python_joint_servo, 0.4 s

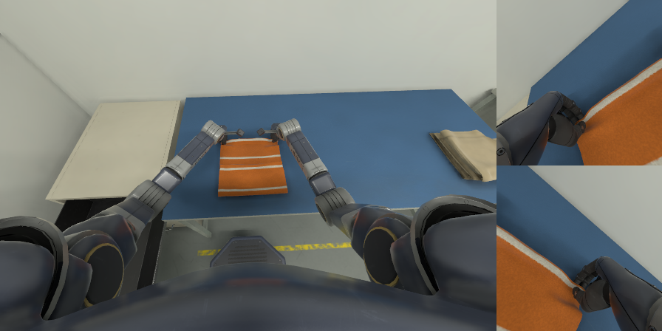R joints 16 33 -37 61 7 -53 20, 626 -161 226, 0 0 -100, 100 -1 0, 0, tips 17 45 121, 22 60 125, 5 60 125, -12 55 122, -28 57 109. L joints 14 41 -56 58 10 -54 39, 626 90 226, 0 0 -100, -100 1 0, 0, tips 17 -45 120, 21 -60 125, 4 -59 124, -12 -55 122, -28 -57 110. Torso joints 648. Base. Head -3 60. Camera 100 -4 904, 49 -2 -87, -5 -100 0
right.servo_j([0.286, 0.581, -0.653, 1.070, 0.128, -0.929, 0.357])
right.gripper.move(0.000)
right.move_thumb(0.017, 0.045, 0.121)
right.move_index(0.022, 0.060, 0.125)
right.move_middle(0.005, 0.060, 0.125)
right.move_ring(-0.012, 0.055, 0.122)
right.move_little(-0.028, 0.057, 0.109)
left.servo_j([0.238, 0.713, -0.978, 1.007, 0.182, -0.938, 0.685])
left.gripper.move(0.000)
left.move_thumb(0.017, -0.045, 0.120)
left.move_index(0.021, -0.060, 0.125)
left.move_middle(0.004, -0.059, 0.124)
left.move_ring(-0.012, -0.055, 0.122)
left.move_little(-0.028, -0.057, 0.110)
torso.move(0.648)
base.move(0.000, 0.000, 0.000)
head.move(-0.051, 1.051)

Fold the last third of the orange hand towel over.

right.servo_j([0.286, 0.577, -0.655, 1.068, 0.128, -0.929, 0.356])
right.move_thumb(0.020, 0.071, 0.107)
right.move_index(0.020, 0.040, 0.117)
right.move_middle(0.004, 0.049, 0.121)
right.move_ring(-0.012, 0.053, 0.122)
right.move_little(-0.028, 0.056, 0.109)
left.servo_j([0.240, 0.710, -0.979, 1.011, 0.180, -0.940, 0.686])
left.move_thumb(0.019, -0.069, 0.107)
left.move_index(0.020, -0.040, 0.117)
left.move_middle(0.005, -0.050, 0.121)
left.move_ring(-0.012, -0.054, 0.122)
left.move_little(-0.028, -0.056, 0.110)
